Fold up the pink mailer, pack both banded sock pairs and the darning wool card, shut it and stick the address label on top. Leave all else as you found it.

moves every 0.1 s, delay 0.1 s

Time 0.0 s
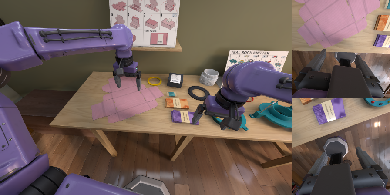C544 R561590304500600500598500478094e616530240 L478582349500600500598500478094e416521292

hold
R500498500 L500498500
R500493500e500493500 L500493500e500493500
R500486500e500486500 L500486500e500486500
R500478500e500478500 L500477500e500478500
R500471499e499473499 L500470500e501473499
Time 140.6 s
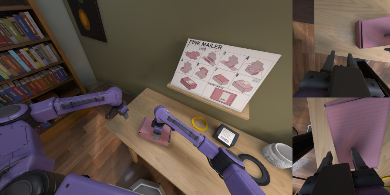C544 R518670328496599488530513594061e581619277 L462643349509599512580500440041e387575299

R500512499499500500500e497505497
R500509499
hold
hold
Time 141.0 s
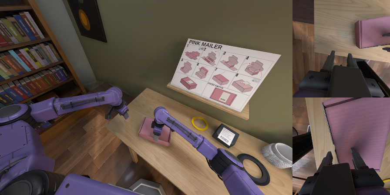C544 R518672328496599488530513594060e580621276 L462643349509599512580500440041e387575299

hold
R500497499
R500488499499500500500
R500473499503500499500e508490506
R504461499507501497496e514486506
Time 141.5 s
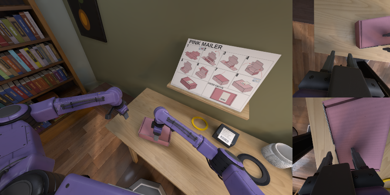C544 R518671327496599487530513594060e581620276 L462643349509599511580500440041e387575299

R523466496510503495500e527489496
R544480493512506494496e540493484
R561492491512508492500e550497473
R569498490512510492497e552497466
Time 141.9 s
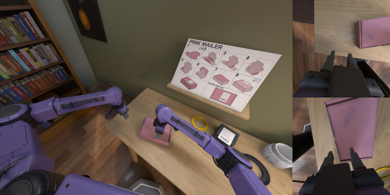C544 R524661327500600497533503594053e589617276 L462643349509599512580500440041e387575299

R572499489512510491500e551496462
R573500489513510491497e549493458
R573500488513510491500e546491456
R573499488513510491496e543488454
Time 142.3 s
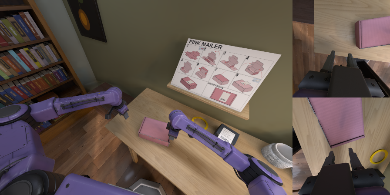C544 R545660324509599510543487589047e604616264 L462643349509599511580500440041e387575299

R573499488513510491500e540485452
R573499489513510491497e537481451
R573499488513510491500e533477451
R573498488512510491497e530473452
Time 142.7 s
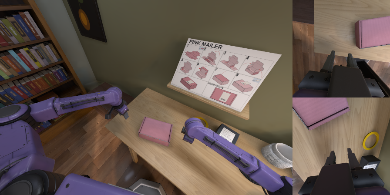C544 R569660320520595523550470581040e618611249 L462642349509599511580500440041e387575299

R573498488512510491500e527469453
R572498488513510491496e523466455
R572497488513510491500e519464457
R572497488513510491497e516463458
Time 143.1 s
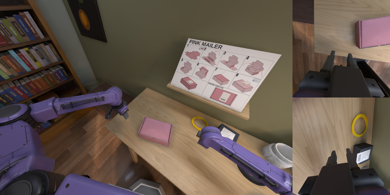C544 R592660317532589533555454569033e627602234 L462642349509599511580500440041e387575299

R572497487513510491500
R569497488512510491500
R550498491509507494500
R528499494
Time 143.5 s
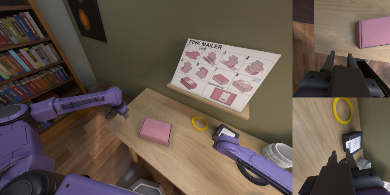C544 R615659313544580541557440555030e632590222 L462642349509599512580500440041e387575299

R511499498
hold
hold
hold
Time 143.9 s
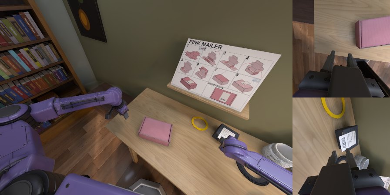C544 R622659312548577543557436551030e633587219 L462643349509599512580500440041e387575299

R509513507503500496500
R517525514506499492500
R522533519507499491500
R522532519507499492497
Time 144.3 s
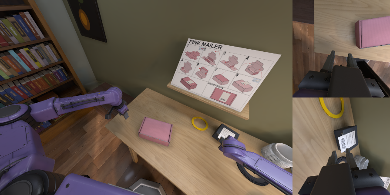C544 R624662313550574545555433549030e632589220 L462642349509599512580500440041e387575299

R519526516505500494500
R515519513
R511511510
R509505508
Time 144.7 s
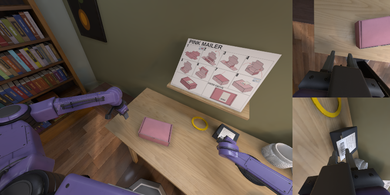C544 R631671319555567549550426545027e630596223 L462642349509599512580500440041e387575299

R506500505
R503496503500500500480e500501498
R501494501
R502492501
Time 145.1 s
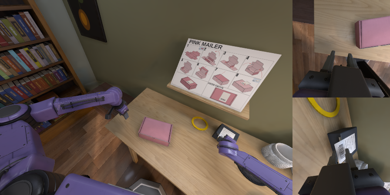C544 R633672321555567549550426545020e630597224 L462643349509599512580500440041e387575299

R503498502500500500495
hold
R499506499
hold
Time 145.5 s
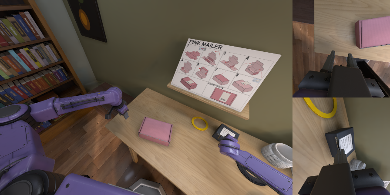C544 R634668321557565550549424544000e631596224 L462642349509599512580500440041e387575299

hold
hold
R498503499 L510503504499514502500
R498499498 L518506508499527504497
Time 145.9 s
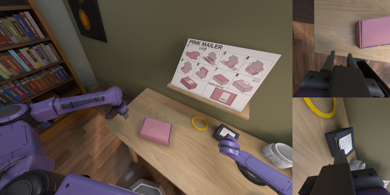C544 R634668322557565550548424543000e631596224 L462642349509599512580500440041e387575299

R497492497 L525508511498538505500
R495485496 L527508512499543505500
R492476494 L526508511499544505500e529508523
R491469492 L526508510499545505500
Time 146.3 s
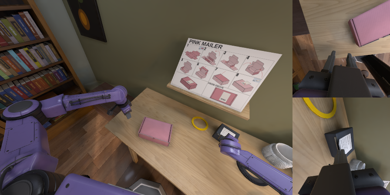C545 R633667321556566550549425544000e630594222 L468644352507600507555502416038e393576305

R490464493 L527509511498544505500
R489461495500499500500 L527509512498544505500
R485459499501497500500 L528509512498544505500e532510517
R480460503502494499500 L525508511499542504500
